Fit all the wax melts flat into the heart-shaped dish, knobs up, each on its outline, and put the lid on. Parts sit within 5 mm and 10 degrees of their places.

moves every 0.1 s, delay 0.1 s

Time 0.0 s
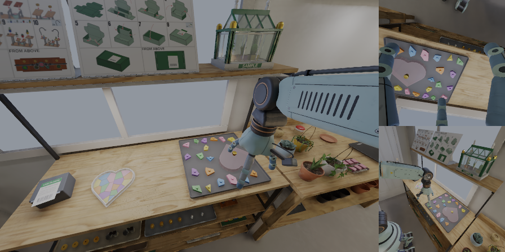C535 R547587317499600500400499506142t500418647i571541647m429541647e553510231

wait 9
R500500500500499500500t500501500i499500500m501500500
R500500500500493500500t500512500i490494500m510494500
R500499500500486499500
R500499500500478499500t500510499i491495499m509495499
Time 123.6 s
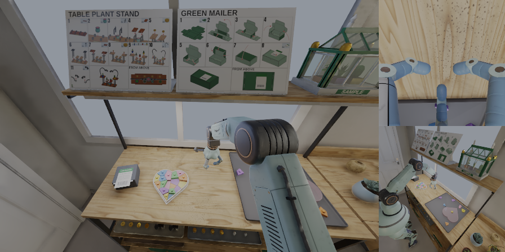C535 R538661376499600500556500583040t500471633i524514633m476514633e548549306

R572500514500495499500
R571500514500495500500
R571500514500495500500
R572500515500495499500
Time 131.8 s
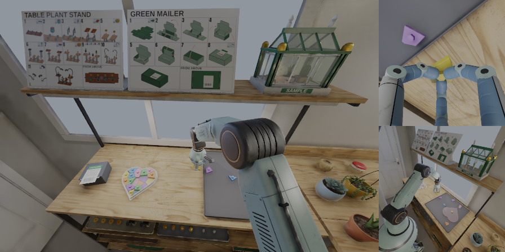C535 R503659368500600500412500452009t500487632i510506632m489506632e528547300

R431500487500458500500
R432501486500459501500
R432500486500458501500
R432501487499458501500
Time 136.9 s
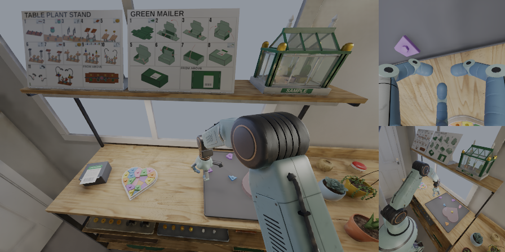C535 R525661358500600500420500440032t500476632i521512632m479512632e540539296

R569500503500528500500
R567502503500527500500
R561505502499524499500
R548511502499519499500
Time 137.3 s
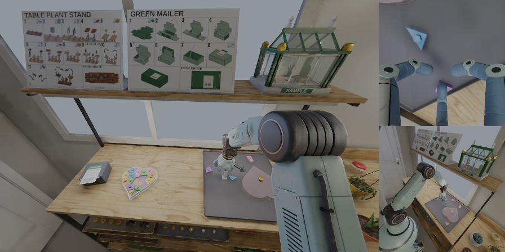C535 R554662360499600500403499476032t500476632i521512632m479512632e554539297

R533515501500514499500
R518514501500508499500
R507508501500503499500
R502504500
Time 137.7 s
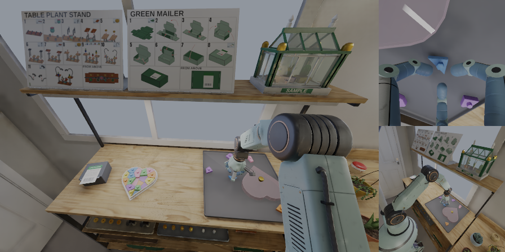C535 R564668360500600499400500490032t500476632i521512632m479512632e559542300

hold
hold
hold
R500503500t500505500i496497500m504497500
R501507500500499500500
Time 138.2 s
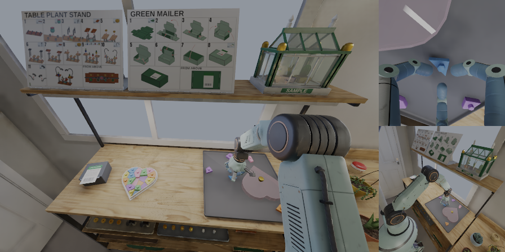C535 R564668360500600500400500490030t500477632i520512632m480512632e559543300

R502511501i496497500
R501513501t500503500i496498500m504498500
R500511500t500503500i496498500m504498500
R500508500t500503500i496498500m504498500
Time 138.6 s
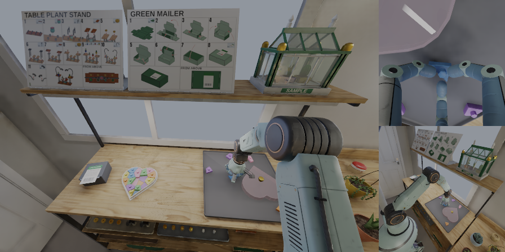C535 R565673360500600500401500489019t500482632i515508632m485509632e560546302

R500504500t500504500i496498500m504498500
Rt500504500i496498500m504498500
Rt500504500i498499500m504498500
R500501499t500504500i501500500m499500500
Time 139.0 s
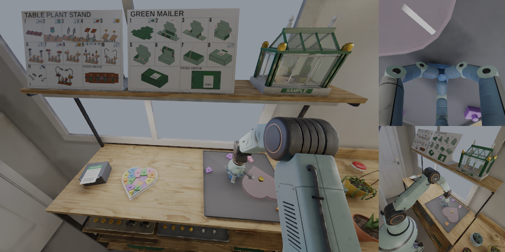C535 R565674360500600500401500489011t500486633i512507633m488507633e560546303

Rt500500499i498499499m502499499
Rt500502497i494497496m505497496
Rt500504496i491495494m509495494
Rt500506497i490495494m510495494
R500499501
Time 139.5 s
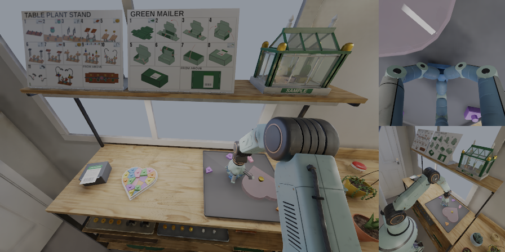C535 R565675360500600500401500489009t500487631i511506632m489506632e560546303

R500495501t500505497i491496495m509496495
R499489500
R494477498500502500500m509496494
R487467498500506500500
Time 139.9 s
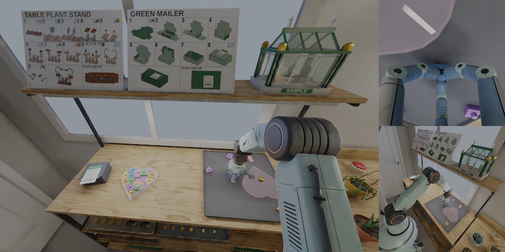C535 R564671360500600500401500490009t500488632i511506632m489506632e559543300

R472468496500512500500
R457477493500518500500
R443488491500524500500
R434496490500529500500
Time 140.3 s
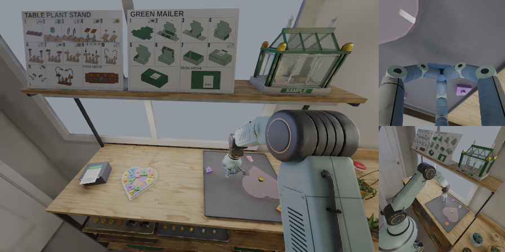C535 R549659358500600500401500512009t500488632i511506632m489506632e550536294

R431500490500530500500
R430500490500531501500
R430500490500531501500
R430501490500531501500
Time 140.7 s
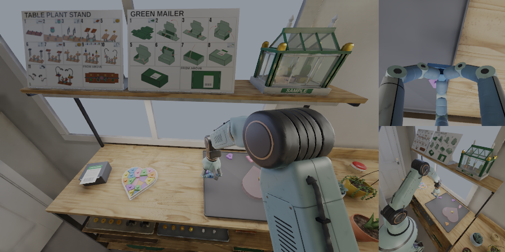C535 R520659353500600500416500554009t500488632i511506632m489506632e536536292

R430501489500531501500
R430500489500531501500
R431500490500531500500
R429500490500531500500
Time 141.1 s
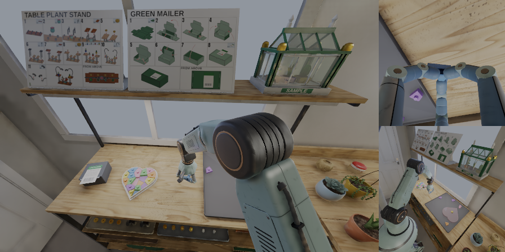C535 R489659348501600500449500586009t500488632i511506632m489506632e521540291

R430501490501530501500
R430501489501531501500
R431500489500531501500
R432500490500530501500
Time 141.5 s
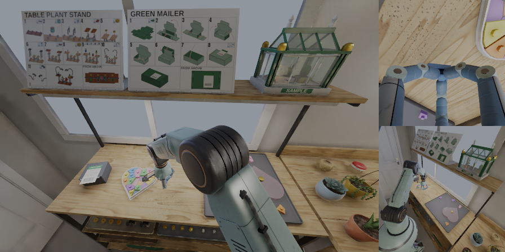C535 R458659342501600500493500600009t500488632i511506632m489506632e505549289

R433504491501530501500
R438509491501527501500
R450516492500522501500
R465520495500516501500
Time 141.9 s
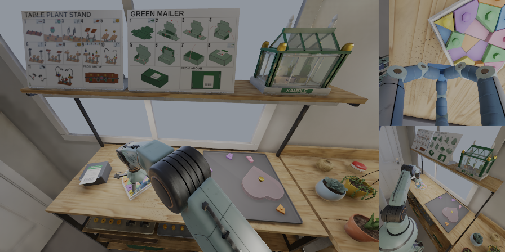C535 R430661338501600500534500594009t500488632i511506632m489506632e490565287

R481517498500509501500
R493510500
R499504501501501501500
hold
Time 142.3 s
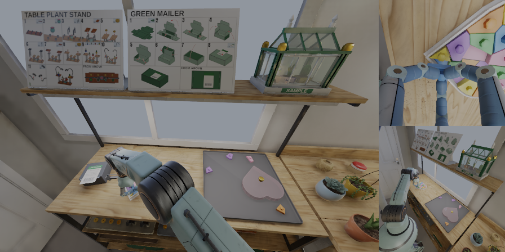C535 R423667337500600500545500589009t500488632i511506632m489506632e486572287

hold
hold
R500502500
R500504499
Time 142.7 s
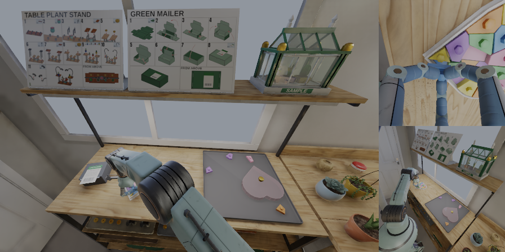C535 R423668337500600500545500589009t500488632i511506632m489506632e486571287

R501506499
R501506499
R500505499
R500505500
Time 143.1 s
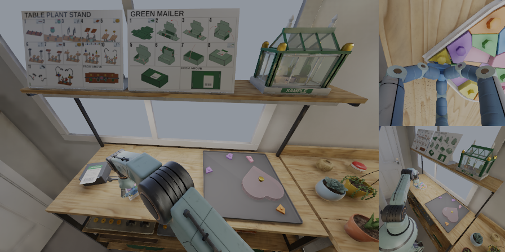C535 R423670336500600500545500589009t500488632i511506632m489506632e486572288

R500505500
R500506500
R500506500
R500505500
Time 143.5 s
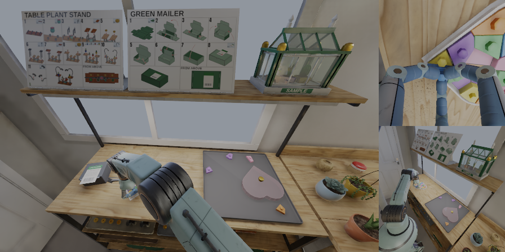C535 R423673336500600500545500589009t500488632i511506632m489506632e486574288

R500505500
R500505500
hold
hold
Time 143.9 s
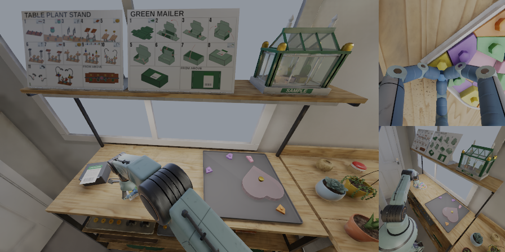C535 R423674336500600500545500589008t500488632i511506632m489506632e486575288

Rt500503498i493497495m507497495
R500500500t500501500i497499499m503499499
Rt500499500i501500500m499500500
R500499500t500497500i503502500m497502500
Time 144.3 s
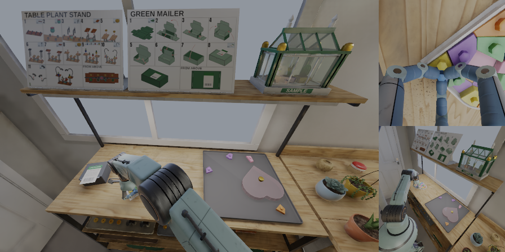C535 R423674336500600500545500589010t500487632i511506633m488506633e486575288

R500495500t500495500i504503500m496503500
R501489500t500488502i510506500m491506500
R506478502500499500500t500492500i508505500m493504500
R513470505500498500500
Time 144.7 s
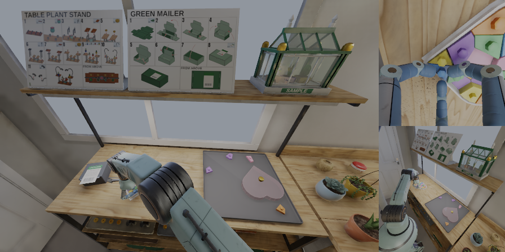C535 R424669337500600500544500590029t500477633i519511632m481511632e487571288

R527475509500497500500
R542484514499495500500
R556492518499493499500
R563497520500493499500
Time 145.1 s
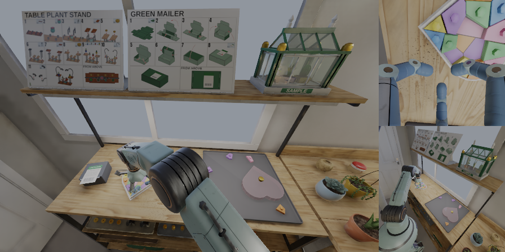C535 R441661343500600500538500593032t500476632i521512632m479512632e498558290

R566500521500493500500
R568500522500492500500
R568500522500492499500
R568500522500492499500
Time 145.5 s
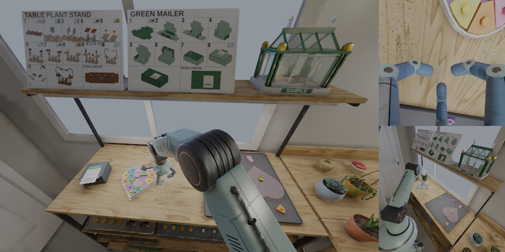C535 R470661352499600500527500596032t500476632i521512632m479512632e513549294

R568500522500492499500
R568500522499492499500
R568500523500492500500
R568500522500492500500
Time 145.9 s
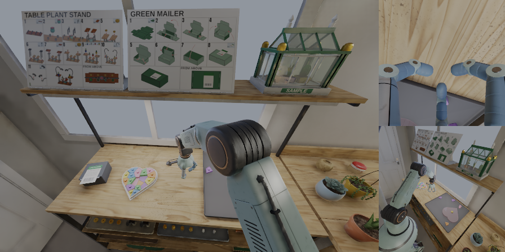C535 R500661363499600500515500599032t500476632i521512632m479512632e528546299

R567500521500492499500
R567500522500492499500
R568500522500492499500
R567500522500492499500
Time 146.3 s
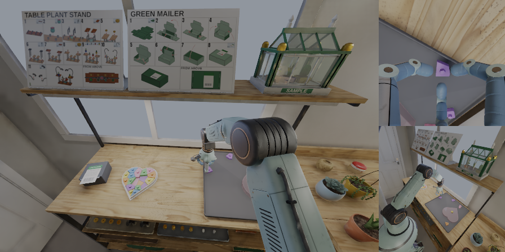C535 R530661373499600500503500600032t500476632i521512632m479512632e543547303

R568500522500492499500
R568500522500493499500
R568500522500492500500
R567500522500492500500
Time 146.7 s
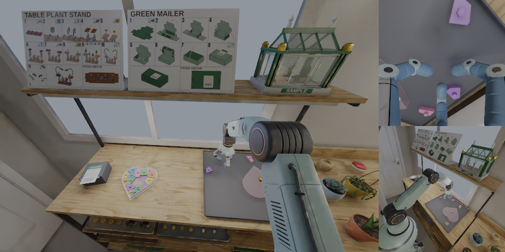C535 R560661383499600499490501600032t500476632i521512632m479512632e557553308

R567500522501492499500
R567500522501492499500
R565502522500493499500
R560506520500494499500
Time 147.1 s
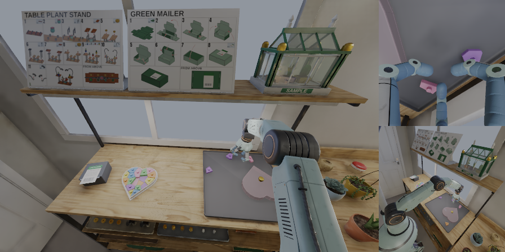C535 R589661392500600499479500598032t500476632i521512632m479512632e572567313

R547512515501495499500
R532515511501496500500
R518513507
R508509503500499499500
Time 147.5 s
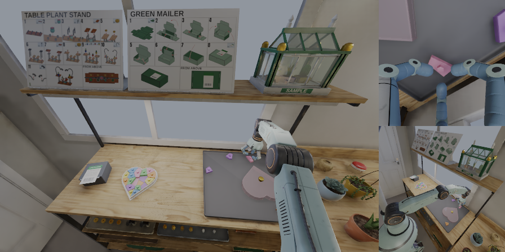C535 R604667397499600500473500596032t500476632i521512632m479512632e580584316

R502504501
hold
hold
R500503501t500505500i496498500m504498500
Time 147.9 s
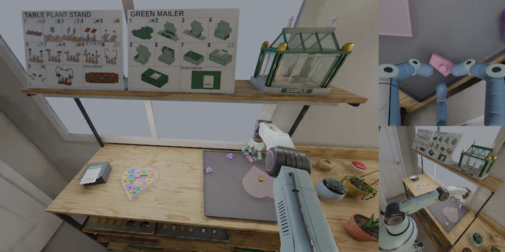C535 R605668398500600500473500596032t500476632i521512632m479512632e580586317

R501507502
R501512501i496498500m504498500
R500514500t500503500i496498500m504498500
R500512501t500503501i496498500m504498500
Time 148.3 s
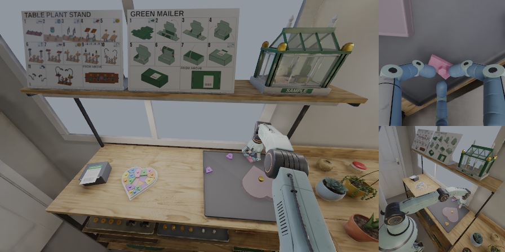C535 R605672398500600500473501596022t500481632i517510633m483509632e580589317

R500509501i496497500m504498500
R500505500t500503500i496497500m504498500
Rt500504500i496497500m504498500
Rt500504500i496498500m504498500
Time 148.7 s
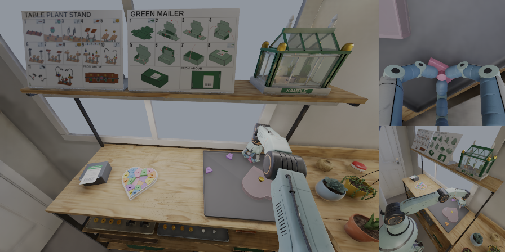C535 R605675398500600500473500596012t500485633i512507632m488507633e581591318

Rt500504500i500501500m500501500
Rt500501499i498499498m502499498
Rt500503497i494497496m506496496
Rt500505495i491494493m509494493
Rt500505496i491495494
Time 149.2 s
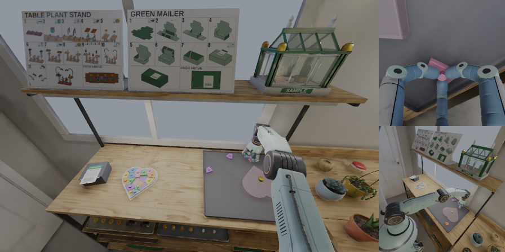C535 R605675398500600500473500596009t500487632i511506632m489506632e581591318

hold
R500496500i492496495m508496495
R499489500
R495476498500497500500
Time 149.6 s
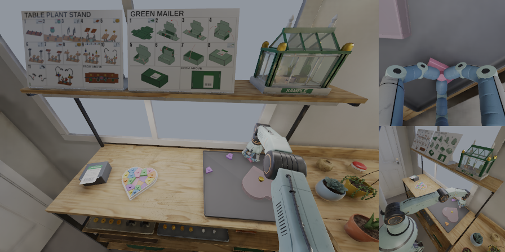C535 R605673398500600500473500596009t500487631i511506631m489506632e580590317

R487467496500493500500
R472467493500487500500
R457475489500480500500
R445486485500474500500
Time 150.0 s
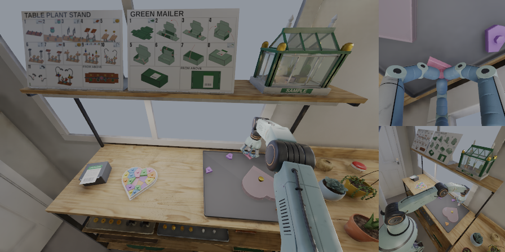C535 R594660395501600500454500589008t500487631i510506631m489506632e574571314

R437495482499470501500
R433499482499468501500
R431500482499468500500
R432500482499468500500
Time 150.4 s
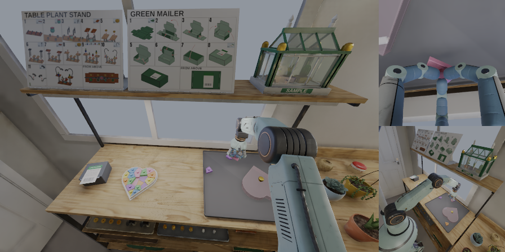C535 R565659387501600500419500558008t500487631i510506631m489506632e559556310

R433500482499468501500
R432500482500468501500
R432500482500468501500
R432500482499468500500
